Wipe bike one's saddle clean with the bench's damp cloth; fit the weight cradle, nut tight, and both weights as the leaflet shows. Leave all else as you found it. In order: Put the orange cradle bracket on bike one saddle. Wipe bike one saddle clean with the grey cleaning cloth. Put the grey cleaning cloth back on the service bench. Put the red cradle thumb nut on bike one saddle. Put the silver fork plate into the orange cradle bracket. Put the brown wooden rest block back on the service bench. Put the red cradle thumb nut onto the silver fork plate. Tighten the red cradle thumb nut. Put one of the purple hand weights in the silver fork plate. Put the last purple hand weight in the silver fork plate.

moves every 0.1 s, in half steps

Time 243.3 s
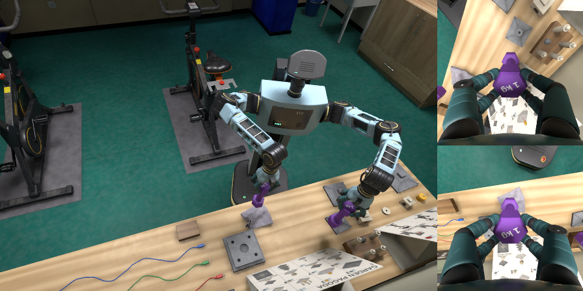C551 R552728385500600500598500517030t519478630i519523631m481523631r481478630e510676450 L635728362500600501576501435030t519523630i519477631m481477631r481522631e677686426

hold
hold
B500500496
L498492506 B501500489
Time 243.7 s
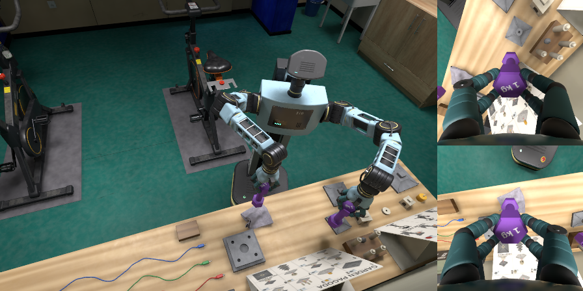C551 R552728385500600500599500517030t519478630i519523631m481523631r481478630e510676450 L634728362500600500576500435030t519523630i519477631m481477631r481522631e676686426

B501500480
B502500472
B502500464
B503501457
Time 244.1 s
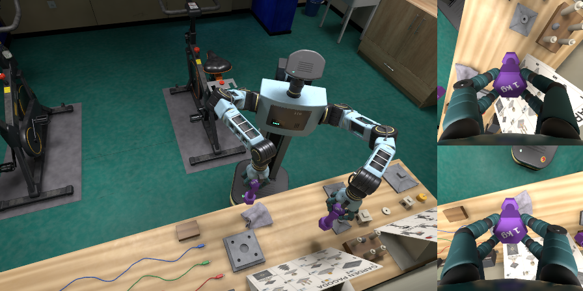C551 R541728389500600500600500508030t519478630i519523631m481523631r481478630e506676456 L621728359500600500570500429030t519523630i519477631m481477631r481522631e670686419

Rt499520492i501466482m501467483r501532484 B503501449
Ri501466482m501467483r501532484 B503500442
Ri501466482m501467483r501532484 B503500436
Ri501466483m501467484r501532484 B504500431
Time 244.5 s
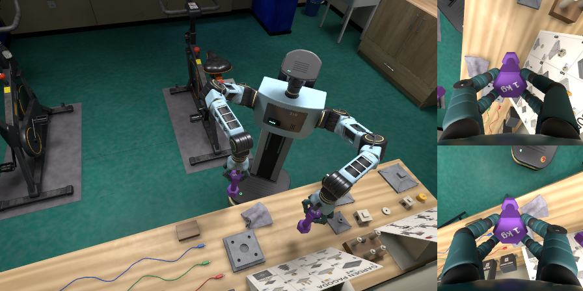C551 R524728397500600500600500494030t519477630i519523631m481523630r481478630e499676471 L599728356500600500559500419030t519523630i519477631m481477631r481522631e654686408

Ri501466483m501467483r501532484 B504500426
Ri501466483m501467483r501532484 B504500422
Ri501466483m501467483r501532484 B505501418
Ri501466483m501467483r501532484 B505501416
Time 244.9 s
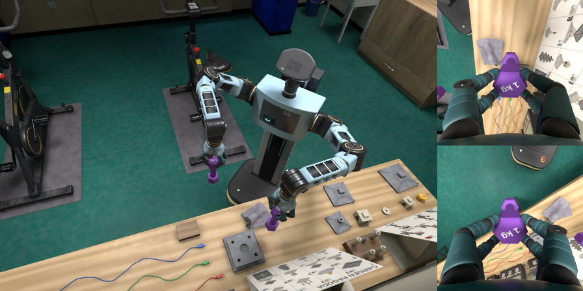C551 R498728417501600500595499469030t519477630i519523631m481523630r481478630e492676492 L560728359500600500537500407030t519523630i519477631m481477631r481522631e630686396

Ri501466483m501467483r501532484 B505501414
Ri501466483m501467483r501532484 B505500413
Ri501466483m502467484r502532484 B505500412
Ri502466483m502467484r502532484 B505500413
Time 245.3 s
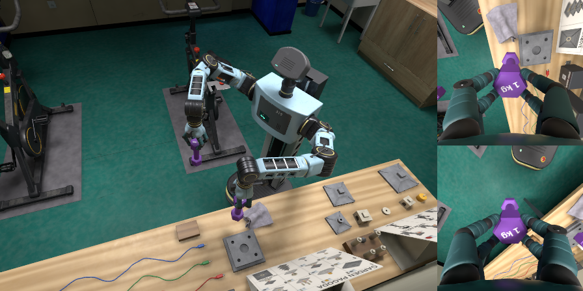C551 R478728443501600500584499446030t519477630i519523631m481523631r481478630e491676517 L523728371500600500512500401030t519523630i519477631m481477631r481522631e601686390

Ri502466483m502467484r502532484 B505500414
Ri502466483m502467484r502532484 B505500417
Rt499520493i502466483m502467484r502532484 Lt499479492i501534482m501533483r501468484 B504501420
Ri502466483m502467484r502532484 B504501423
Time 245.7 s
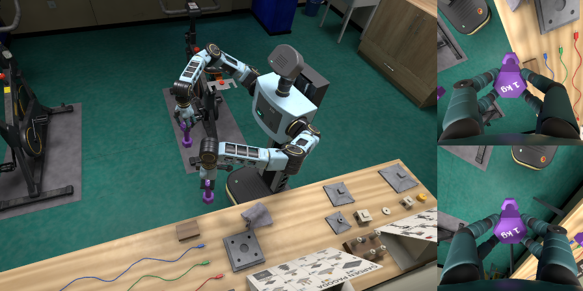C551 R466728472501600500569499428030t519477630i519523631m481523631r481478630e496676541 L492728391500600500489500401030t519523630i519477631m481478631r481522631e572686391

Ri502466483m502467484r502532484 B504500428
Ri502466483m502467483r502532484 B504500433
Ri502466483m502467483r502532484 B503500439
Ri502466483m502467483r502532484 B503501445
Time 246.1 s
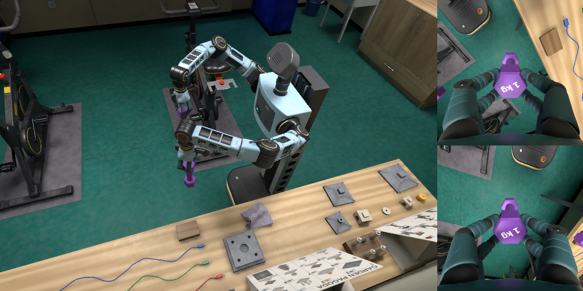C551 R461728496500600500554499416030t519477630i519523631m481523630r481478630e504676559 L472728412500600500470500405030t519523630i519477631m481478631r481522631e549686397

Ri502466483m502467483r502532484 B503501453
Ri502466483m502467483r502532484 B503500460
Ri502466483m502467483r502532484 B502500468
Ri502466483m502467483r502532484 B501500476
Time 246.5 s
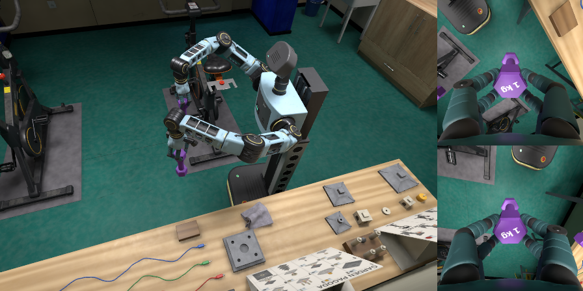C551 R460728509500600500546499411030t519477630i519523631m481523630r481478630e510676569 L463728424500600500461500408030t519523630i519477631m481478631r481522631e536686403

Ri502466483m502467484r502532484 B501500484
Ri502466483m502467484r502532484 B500500492
Ri502466483m502467484r502532484 B500501495
Ri502466483m502467484r502532484 B500501491
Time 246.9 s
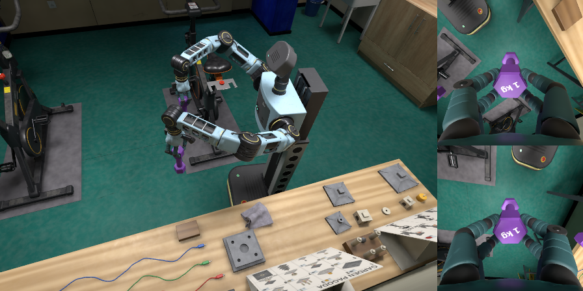C551 R460728514500600500542500409030t519477630i519523631m481523631r481478630e512676571 L460728429500600500457500409030t519523630i519477631m481478631r481523631e533686404

Ri502466483m502467484r502532484 B500501483
Ri502466483m502467484r502532484 B500501474
Ri502466483m502467484r502532484 B500502466
Ri502466483m502467484r502532484 B501502458
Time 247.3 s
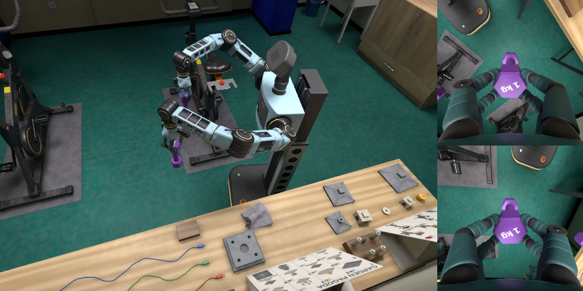C551 R462728524500600500535499406030t519477630i519523631m481523631r481478630e517676576 L455728439500600500450500413030t519523630i519477631m481478631r481523631e526686408

Ri502466483m502467484r502532484 B501503451
Ri502466483m502467484r502532484 B501503444
Ri502466483m502467484r502532484 B500504437
Ri502466483m502467484r502532484 B500504432
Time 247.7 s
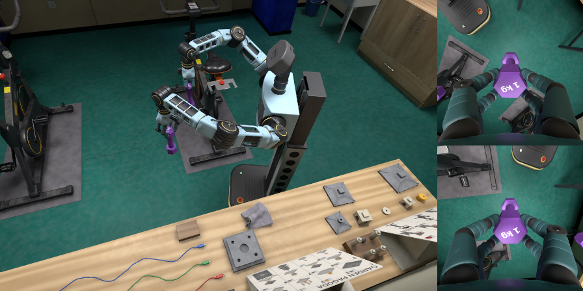C551 R467728544500600500519500402030t519477630i519523631m481523631r481478630e530676586 L446728461500600500437500423030t519523630i519477631m481478631r481523631e512686419

Ri502466483m502467484r502532484 B501504427
Ri502466483m502467484r502532484 B501504423
Ri502466483m502467484r502532484 B501504419
Ri502466483m502467484r502532484 B501505416
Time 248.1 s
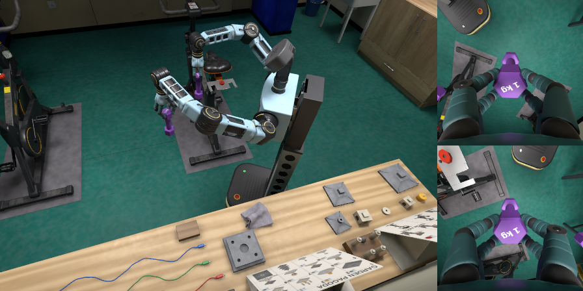C551 R480728569500600499497499400030t519477630i519523631m481523631r481478630e550676596 L441728494500600500421500439030t519523630i519477631m481478631r481523631e496686436

Ri502466483m502467484r502532484 B501505414
Ri502466483m502467484r502532484 B501505412
Ri502466483m502467484r502532484 B501505412
Ri502466483m502467484r502532484 B501505413
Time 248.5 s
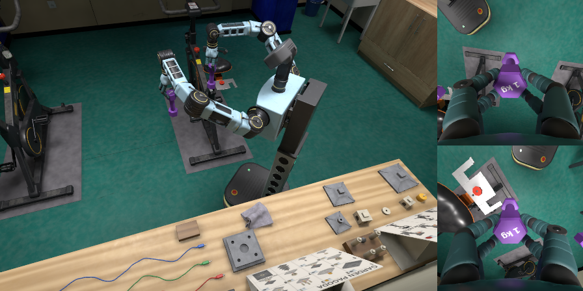C551 R500728593500600499472499404030t519477630i519523631m481523631r481478630e574676602 L443728530500600500408500461030t519523630i519477631m481478631r481523631e483686461

Ri502466483m502467484r502532484 B501505414
Ri502466483m502467484r502532484 B501504416
Ri502466483m502467484r502532484 B501504419
Ri502466483m502467484r502532484 B501504423
